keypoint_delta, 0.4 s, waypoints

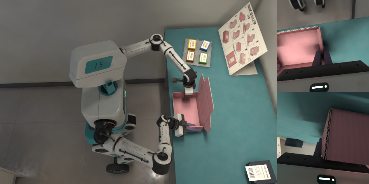R 289 1417 493, 85 53 1, -1 1 100, 9. L 236 1425 727, 2 100 1, -2 -1 100, 9. Base. Camera 2329, -5 88 47, 100 5 0

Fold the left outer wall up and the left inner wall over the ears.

R499513498502496507502496489 L477505495590479516591479488 B500500500
